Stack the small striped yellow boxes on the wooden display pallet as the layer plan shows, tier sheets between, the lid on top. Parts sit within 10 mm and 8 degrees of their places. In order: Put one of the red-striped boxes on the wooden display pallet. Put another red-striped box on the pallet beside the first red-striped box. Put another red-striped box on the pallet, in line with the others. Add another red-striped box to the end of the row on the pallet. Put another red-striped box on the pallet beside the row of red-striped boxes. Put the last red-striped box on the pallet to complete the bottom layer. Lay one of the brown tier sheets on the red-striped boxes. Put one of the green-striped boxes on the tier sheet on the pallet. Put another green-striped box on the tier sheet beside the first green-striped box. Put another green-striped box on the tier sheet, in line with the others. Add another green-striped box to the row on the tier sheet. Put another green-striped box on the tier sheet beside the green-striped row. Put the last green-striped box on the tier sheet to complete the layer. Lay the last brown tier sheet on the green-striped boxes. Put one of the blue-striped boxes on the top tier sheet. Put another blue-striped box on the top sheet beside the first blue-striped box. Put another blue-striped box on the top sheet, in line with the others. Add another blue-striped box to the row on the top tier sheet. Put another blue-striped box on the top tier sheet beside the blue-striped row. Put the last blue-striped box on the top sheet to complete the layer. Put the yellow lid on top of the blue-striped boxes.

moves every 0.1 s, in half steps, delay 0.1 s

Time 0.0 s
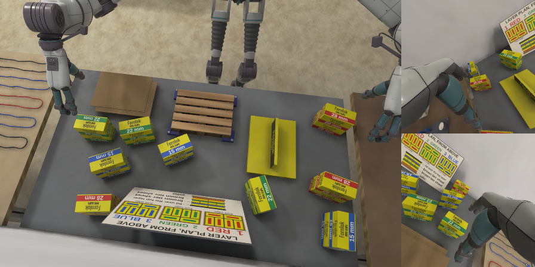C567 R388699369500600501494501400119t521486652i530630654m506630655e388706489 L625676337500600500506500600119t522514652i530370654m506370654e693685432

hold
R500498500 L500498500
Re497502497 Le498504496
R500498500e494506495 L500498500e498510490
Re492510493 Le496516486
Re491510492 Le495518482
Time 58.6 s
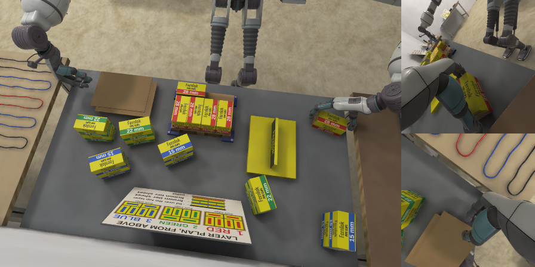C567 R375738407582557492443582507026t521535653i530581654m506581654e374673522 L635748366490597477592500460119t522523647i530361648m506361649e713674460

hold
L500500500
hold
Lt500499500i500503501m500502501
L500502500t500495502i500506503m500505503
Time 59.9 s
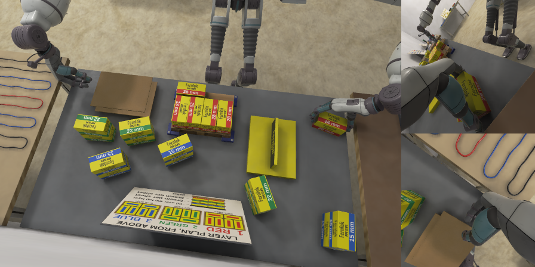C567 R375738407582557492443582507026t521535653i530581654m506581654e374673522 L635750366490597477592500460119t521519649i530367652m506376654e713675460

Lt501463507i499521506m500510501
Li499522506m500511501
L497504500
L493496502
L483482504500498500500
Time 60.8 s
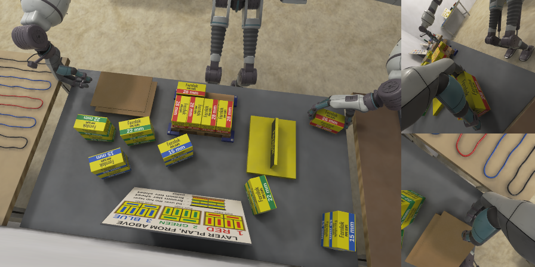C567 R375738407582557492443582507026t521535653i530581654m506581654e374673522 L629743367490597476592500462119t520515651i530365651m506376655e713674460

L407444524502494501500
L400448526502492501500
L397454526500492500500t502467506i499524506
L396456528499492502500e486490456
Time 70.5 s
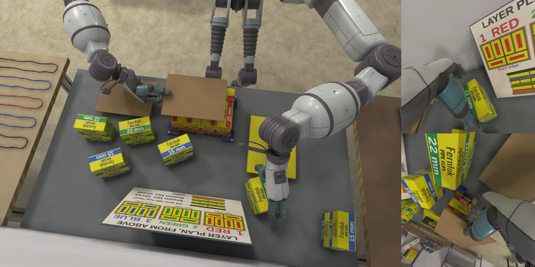C567 R465722382599497488503600500000t521546652i529566654m506565654e371673496 L552719288500600501475499597119t522521648i529363650m506364651e641673378

hold
hold
R499508502498500499500t499512496m501496499
R499516502496502499500
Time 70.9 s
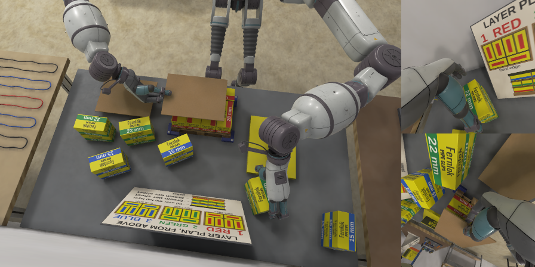C567 R465723382599497488503600499000t521546652i529566654m506566654e371673496 L552719287500600500474500597119t522521648i529363650m506364651e641673378

R499526502494504500500
R499534502494504500500
R499538502
R498534499
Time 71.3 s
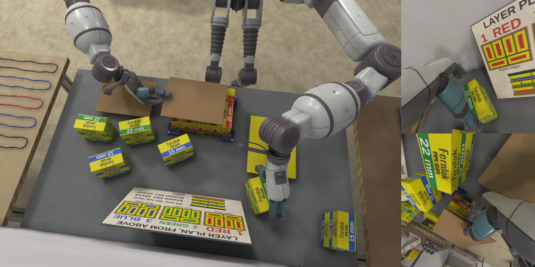C567 R465729382599496487503600496000t521546652i529566654m506566654e371673496 L552719287500600500474500597119t522521648i529363650m506364651e641673378

R498528499
R500522500
L500500500
hold
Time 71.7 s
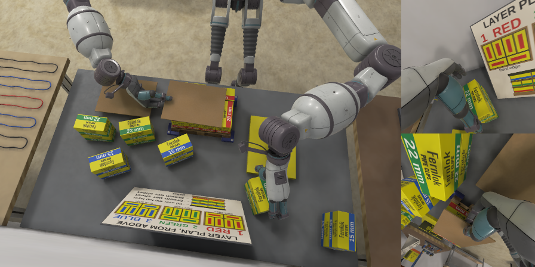C567 R465733382599496486503600496000t521546652i529566654m506566654e371674495 L552719287500600500474500597119t522521648i529363650m506364651e641673378

hold
Rt500506498i500497499m500498499 L500508500t500502498i500498498m500497498
Rt501500500i500499500m500499500 L498516499
Rt500499500i500501500m500501500 L498532499i500498499m500498499
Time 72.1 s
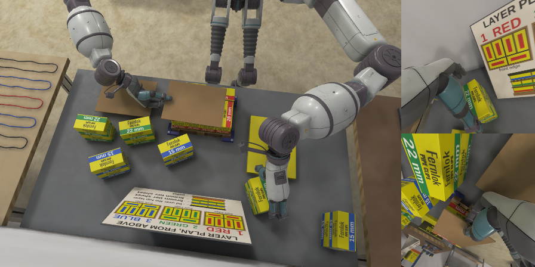C567 R465733382599496486503600496000t521545653i529566654m506566655e371674495 L552720287500600500474500597119t522521647i529363649m506362650e641673378

L498542499
Rt499500500i500501500m500502500 L500552500
Rt500499500i500502500m500502500 L500550500499500502500e503522503
Rt500495500i500506500m500505500 L499542502e503516503
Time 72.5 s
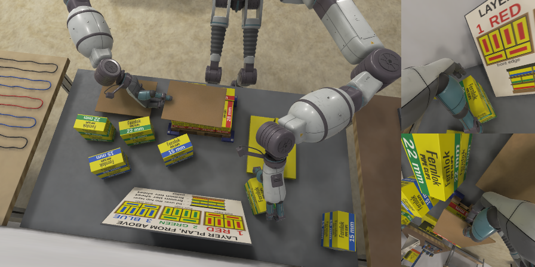C567 R465733382599496486503600496004t521544653i529568654m506568655e371674495 L552730287500600501474499597119t522522647i529361648m506361649e641679378

Rt500492500i500511500m500511500 L500524500
Rt500491500i500511500m500512500 L500512500
R497500500
R489500501t500498500
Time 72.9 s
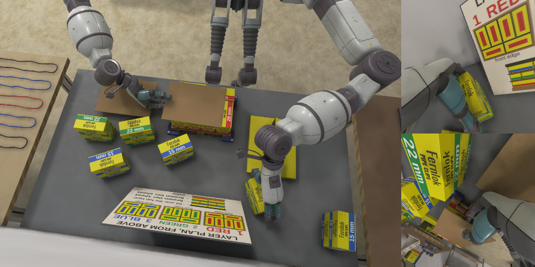C567 R464733382599496486503600496025t521534653i529580654m506580655e371673495 L552733287499600500474500597119t522522647i529361648m506361649e641680379

R479500503
R468500504503502500500
R461500505506502500500
R461496505506502502500
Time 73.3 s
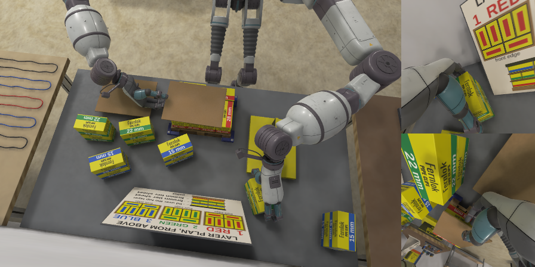C567 R460733383599497486503600497026t521534653i529581654m506581655e371673497 L552733287499600500474500597119t522522647i529361648m506361649e641680379

R469488502505502507500
R487472499504500520500
R504460498505500528500
R521466497503500524500
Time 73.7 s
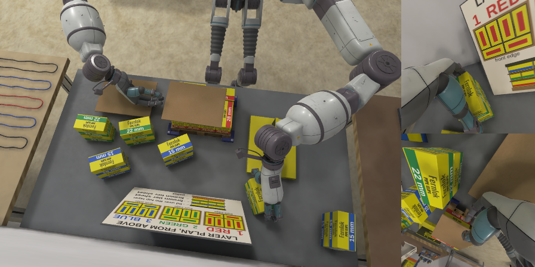C567 R455729383598509485492600501026t521534653i529581654m506581655e371672500 L552733287499600500474500597119t522522647i529361648m506361649e641680379

R530482497502500513500
R532496496
R534500495
R534500495i501500501
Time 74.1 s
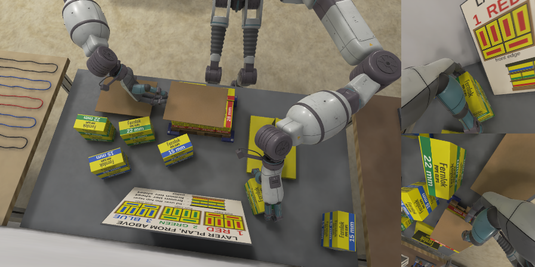C567 R460727383598514485486599502026t521534653i529581654m506581655e371672498 L552733287499600500474500597119t522522647i529361648m506361649e641680379

R532500496
R527500497
R517498499
R494492500
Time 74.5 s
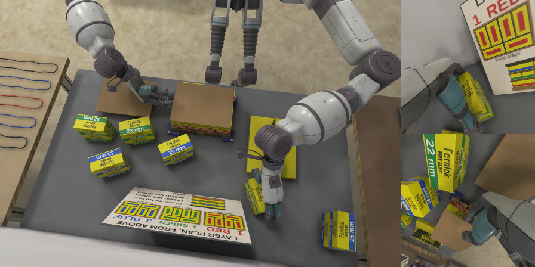C567 R467727382598514485486599502026t521534653i530581655m506581655e371672494 L552733287499600500474500597119t522522647i529361648m506361649e641680379

R470482501500500503500
R450468499501500511500
R443458495503500518500
R441462488504498525500
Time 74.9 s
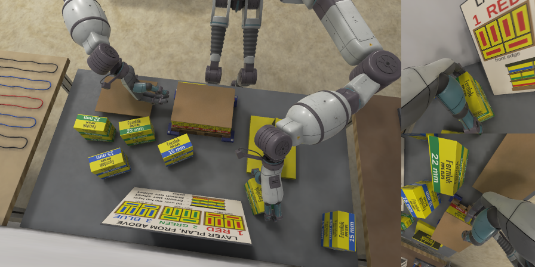C567 R459723382597519485481598503026t521534653i530581655m506581655e371672497 L552733287499600500474500597119t522522647i529361648m506361649e641680379

R439470481505498531500
R437480474505498537500
R439488473507498538500
R447492475505498534500e500488460
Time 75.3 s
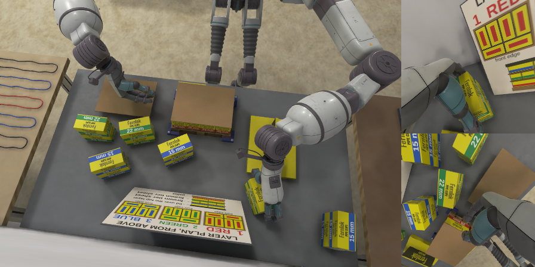C567 R445718377589544487457590506026t521534653i530581655m506581655e371670492 L552733287499600500474500597119t522522647i529361648m506361649e641680379

R459494480505500528500e499488470
R472496486504500520500e501490477
R483500493502500513500
R491500495
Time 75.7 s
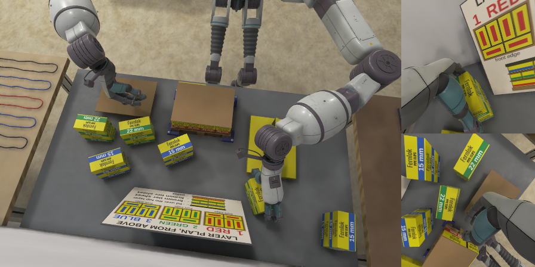C567 R438717374582556488444583508026t521534653i530581655m506581655e372668488 L552733287499600500474500597119t522522647i529361648m506361649e641679379

hold
R500500500
hold
R500500500t500499501i500502500m500502500 Lt500500501i500501501m500501501
R496498499500500503500t500495501i500506500m500505500 L500502500t500496503i500505503m500505503
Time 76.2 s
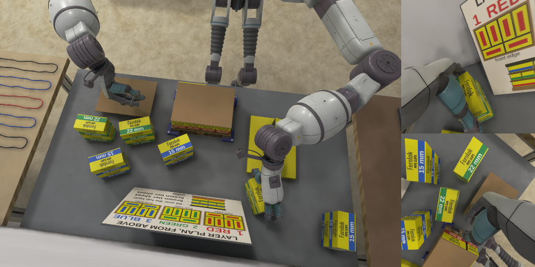C567 R437718374581557489444582508027t521534653i530581655m506582655e372668488 L552733287499600500474500597119t522523647i529361648m506361649e641679379

R491496495502500507500t501492500i500509500m500508500 L500504500t500492505i500508505m500508505
R481490491502500513500t501490500i500510500m500510500 L500506500t500490505i500510505m500510504
R472484486503498518500t500489500i500510500m500511500 L500506500t500494502i500504501m500511502
R461480481504498525500t500489500i500510500m500511500 Lt500498500i500504501m500511501
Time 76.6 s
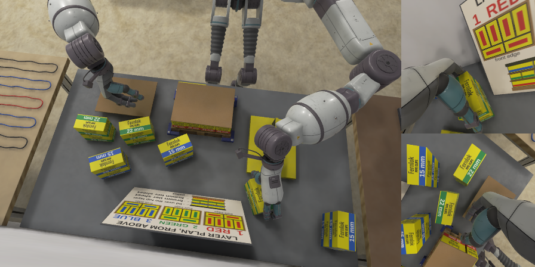C567 R433716373576564490437577509050t521523654i530593655m506593655e372668485 L552734287499600500474500597119t521520650i530365651m506373654e641680379

R453478478505498531500t500489500i499511500m500511500 Lm500511500
R449476474504500535500t500489500i499511500m500511500 Lt500492503i500504502m500501501
R446478474505500537500t500489500i500511500m500511500 Lt500479506i500511504m500503501
R444484472507500538500t500489500i500510500m500510500 Lt500466507i500519505m500507501
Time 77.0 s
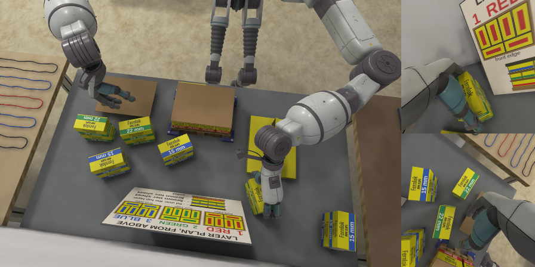C567 R422712368560580492421561511078t521509654i530608655m506608655e373666477 L552734287499600500474500597119t521518650i530366652m506375655e641680379

R444494472505498539500t500489500i500510500m500510500 Lt501464506i499523505m500510500
R443504471505498539500t500489500i500510500m500510500 Li499523505m500511500
R444512472505500539500t500491500i500509500m500509500e507488461
R444518472505500539500 L499494502m500512501
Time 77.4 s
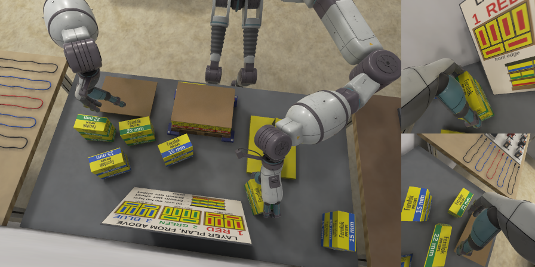C567 R409712363537593496408537512106t521495654i530622655m506621655e375664469 L552734287499600500474500597119t521513652i530370653m506376655e641680379

R446520474505500539500 L496478507
R447524475505500537500 L490452518502502501500
R449524476504500535500 L482432530500504500500e506466500
R456522483502498531500 L473426546500506500500e506462500
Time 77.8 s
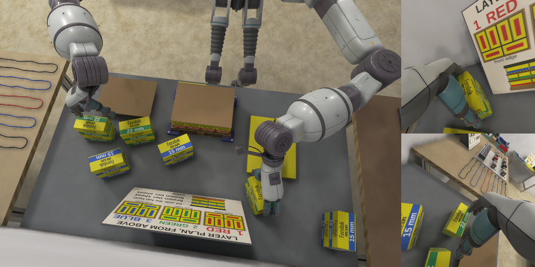C567 R397717357513599500402513512110t521493654i530623655m506623655e377664462 L550726290499600500476500597119t522513652i529370653m506376655e642676379

R465520485502498525500 L463432561501506498500e503466500
R477514490501500517500 L457446574501508498500e500476500
R485510492501500511500 L450460584501510498500e494482498
L446478591503510500500e494490498
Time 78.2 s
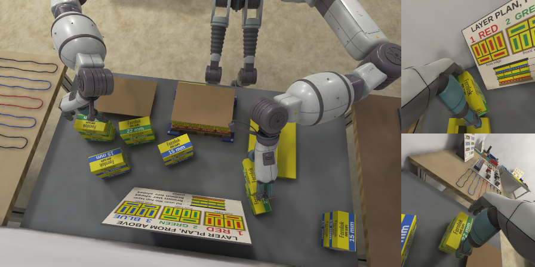C567 R391719355501600501401501512110t521493654i530623655m506623655e378665459 L543715303499600500480500598119t522513652i529370653m506376655e642672379

L442488596503510500500e488494495
L441492597503510500500e484496494
L440494599503512500500e478498491
L441496600501512498500e474498490
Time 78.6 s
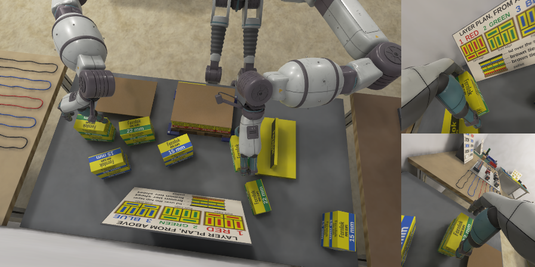C567 R391720355499600501401499511110t521493654i530623655m506623655e378665459 L531712322499600500487500599119t522513652i529370653m506376655e640670378

L441498600501512498500e465498488
L440498599503512500500e461498487
L438500600503512500500e459500486
L440498599502510501500t499471505e454498486
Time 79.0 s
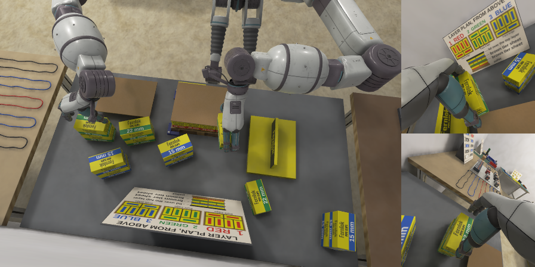C567 R391720355499600501401499511110t521493654i530623655m506623655e378665459 L518712345500600500497500600119t522513652i529370653m506376655e632670375

L441498600500510500500e447498485
L441500600501512498500e441474485
L440500599501512498500e438458486
L442498596503510500500e437438490
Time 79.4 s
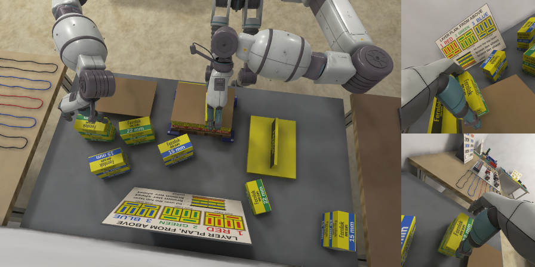C567 R391720355499600501401499511110t521493654i530623655m506623655e378665459 L506712365500600500504500600119t521514651i529370653m506376655e620665372

L445500593503510500500e437438493
L454498577503510500500e439456497
L463500563501508498500e449464498
L476500543t501469505i500518505e465458501
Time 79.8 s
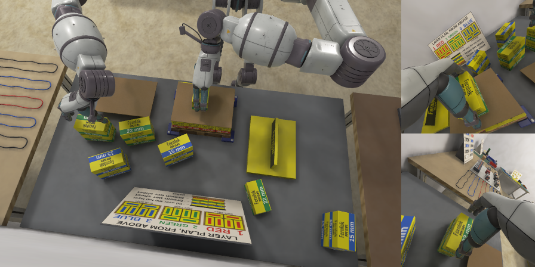C567 R391720355499600501401499511110t521493654i530623655m506623655e378665459 L497712381500600500510500599119t521514651i529370653m506376655e610657371

L485500526502502501500e478460504
L492498512502502501500
Lt501470505i499522505
hold
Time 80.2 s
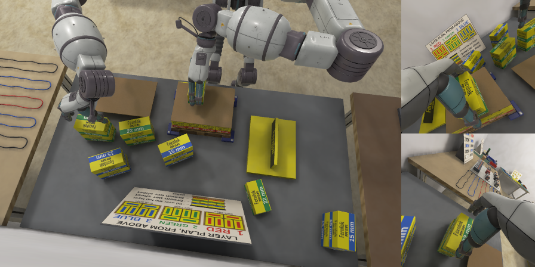C567 R391720355499600501401499511110t521493654i530623655m506623655e378665459 L494712386500600501512499599119t521513652i530368652m506376655e605650372

hold
Rt500496499i500503499m500504500 L500508500
Rt500493498i500506498m500507500 L500518500499500502500
Rt500491497i500509497m500510498 L500532500
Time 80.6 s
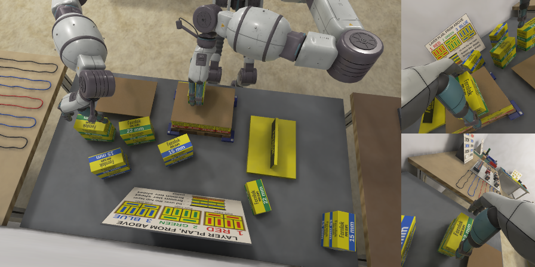C567 R391720355499600501401499511117t521489653i530626654m506627655e378665459 L494714386500600501512499599119t521514651i530369653m506376655e605652372

R500502500t500489495i500510495m500510496 L500538500500500503500
R500508500t500489495i500509495m500509495 L500534500
R500516500t500492496 L500522500
R501528498t500498498 L500508500
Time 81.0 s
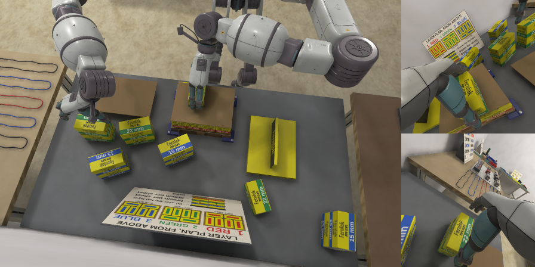C567 R391721355499600501401499511119t521478648i530637649m506638650e378665459 L494720386499600501512499599119t521514651i530369653m506376655e605656371

R501540498500500497500 Lt502470505i499520505
R500550500
R500550500
R500538500
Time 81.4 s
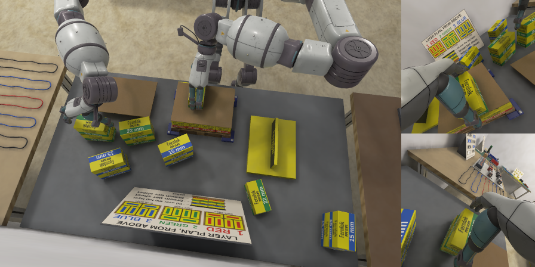C567 R391731355500600501401500511119t521478647i530638648m506639649e378668458 L494721386498600501512500599119t522513652i529368652m506376655e605657371

R500524500e500500500
R500512500
hold
hold
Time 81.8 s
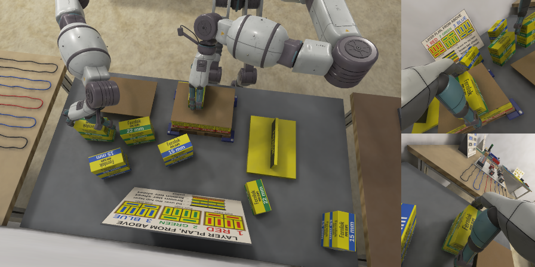C567 R391734355500600501401500511119t521478647i530638648m506639649e378668458 L494721386498600501512500599119t522513652i529368652m506376655e605656371

hold
R500502500t500501501i500499501m500498501 L500502500t500478504i500516504m500509500
R500504500t500504503i500495503m500495503 Lt500493502i500505502m500503500
R500506500t500508505i500492505m500492505 Lt500501500i500499500m500499500
R500504500t500510505i500490505m500490504
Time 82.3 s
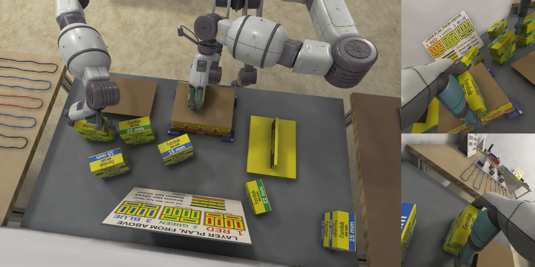C567 R391735355500600501401500511119t521480649i530635651m506634653e378668458 L494721386498600501512500599119t521517650i530365651m506375655e605657371

R500504500t501502500i500499500m500489502 Lt500498501i500501500m500499500
Rt501502500i500496501m500489500 Lt500497501
Rm500489500 Lt500498501i499499499m500497501
Rt500504501i500494502m500501500 L500498500t500502499i500494495m500492498
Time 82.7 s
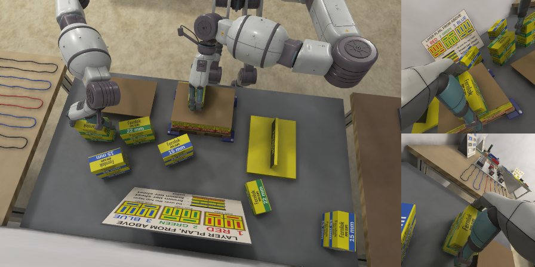C567 R391735355500600501401499512119t521480649i530635652m506621654e378668458 L494721386498600501512500599119t521519650i530364651m506372655e605657371

Rt500515504i500488504m500500501 L500486497t500506496i500488491m500488494
Rt500527506i499482506m500495501 L500472494t500506495i500490493e506476502
Rt500534506i499476506m500490500 L502450491t500503497i500496498m500495497
R500504500 L508436485500498500500t504500500i500502502
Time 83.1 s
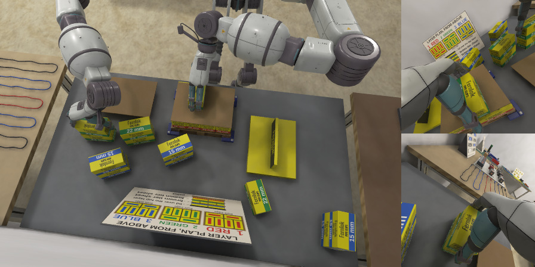C567 R391735355499600501401499511119t521485650i530631653m506621655e378668458 L494717385498600501512500599119t522525646i530354643m506361649e605655371

R502492501m500491500 L515440471500496500500t498499501i500504503
R504476501500498500500m500490500 L524458455498494499500t499499500i500504502
R514446502500494500500 L537482437500494500500t499499500i500503502e550490507
R526422504500490500500 L547498422500492500500t500499500i500503502e562500509
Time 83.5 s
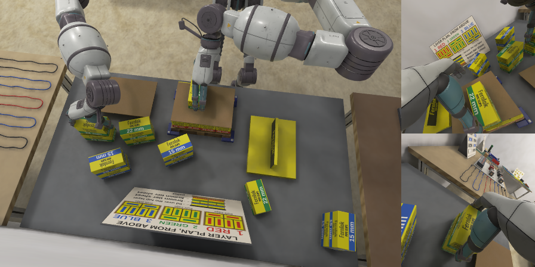C567 R392730355500600501400500510118t521488651i530631653m506622655e378667459 L499707376499600500509500600119t522523647i530358646m506360649e613649373

R543408506500486500500 L555512413500490500500e563508510
R559412509501480498500 L556522408498490499500i500502501
R572426512501474498500e500476500 L556524406498490499500
R583442514502468501500t500526503e503478497 L555526407500490500500
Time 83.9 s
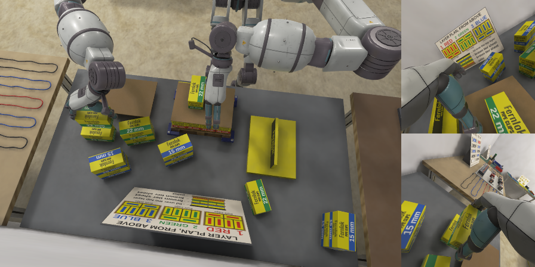C567 R404713357500600501400500496119t521488652i530633652m506624654e378663459 L510710357499600500502500600119t521522647i530361648m506360649e626652375

R596456515502464501500e504482493 L555526407499490502500
R606466516501462498500e505486488 L556526406497490500500
R610476517501460498500t499524503m500485501e506490484 L556526406498490499500
R609478518501460498500e506488484 L555526407498490499500
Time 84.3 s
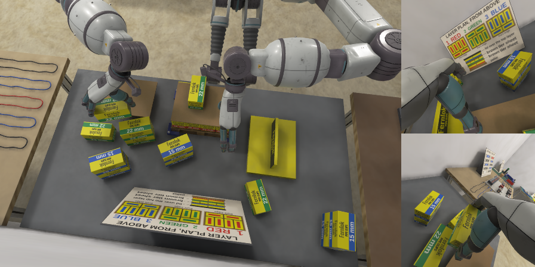C567 R424705360499600501405499470119t522489652i530634652m506624654e379660457 L521715338500600501495499600119t521523647i530361648m506360649e635656377

R609480518501460498500e509486478 L555526407497490500500
R612478518501458498500e510488474 L555526407497490500500
R613478517500458497500e516488466 L556524406499488502500
R612480518501460498500e516484464 L555526407500490500500
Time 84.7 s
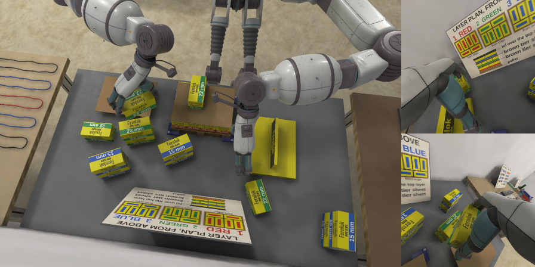C567 R447701364498600501418499443119t522489652i530634652m506624655e381657452 L533721319500600501487499599119t521523647i530361648m506360649e640659379

R612480518501460498500e520480459 L552530407498490499500
R610480517500458497500e523482459 L551532409497490500500
R610486517500458497500e525484456 L550536413497490500500
R612492518501460498500e528482450 L547538419497492500500
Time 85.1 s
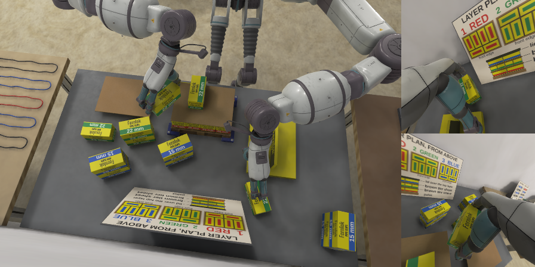C567 R470697368498600500438499422119t522489652i530634652m506624655e386653443 L544727300500600501480499598119t521523647i530361648m506360649e641663379

R613494517501460498500t498523503i500475507e532484446 L541536432497492500500
R612498515501458498500e535488445 L532530446497494500500
R609506518500460497500e535488448 L519520463497496500500
R603518519500462497500 L510514480
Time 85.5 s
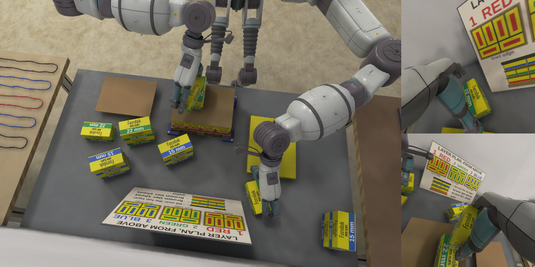C567 R492697371498600500462499407119t521488652i531636651m506624655e393650431 L551734288500600501476499597119t521523647i530361648m506360649e640667378

R593536515500466497500
R580552512503470497500
R562558509503478497500e523522464 L498500499
R542558507500484497500
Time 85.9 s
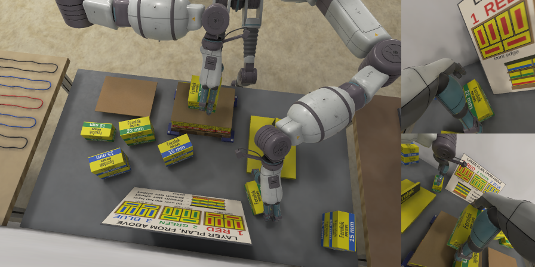C567 R509706374498600501483500402119t521488652i531636651m506624655e400653421 L552734287500600500476500597119t521523647i530361648m506360649e640667378

R526546504500490497500
R514530502
R506512500
R502504501
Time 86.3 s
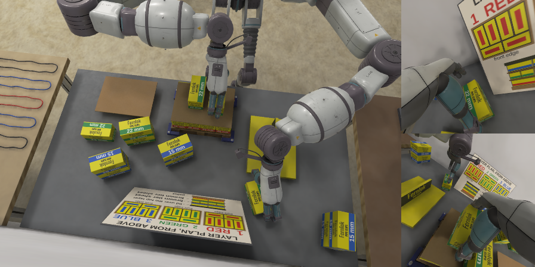C567 R512713375499600501487501401119t521488652i531636651m506624655e401657419 L552734287500600500476500597119t521523647i530361648m506360649e640667378

hold
Rt499523503i499472507
R500500500500498500500 L500502500
R497504500 L500508500
R495510503 L500516500
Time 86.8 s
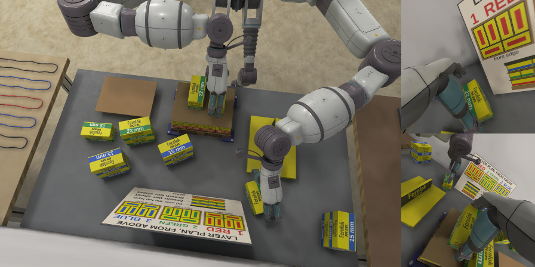C567 R512714375499600501488501401119t521488652i531633652m506624655e401657419 L552735287500600500476500597119t521523647i530361648m506360649e640668378

R486520507 L499528502500498500500
R481528507499498502500 L499542502
R478532504e482514521 L499550502e496522499
R480532504 L500552500e496520499
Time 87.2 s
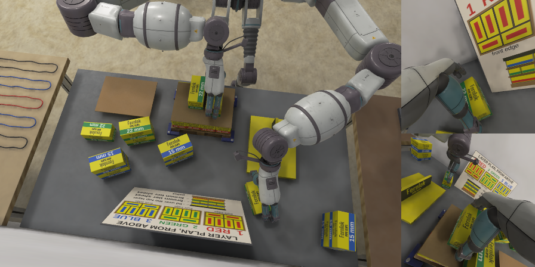C567 R509719376499600500489500401119t521488652i531633652m506624655e398660422 L551743287500600500475500597119t521523647i530361648m506360649e640672378

R487522502 L500540500
R496512502 L502526501
L502510501
R500500500
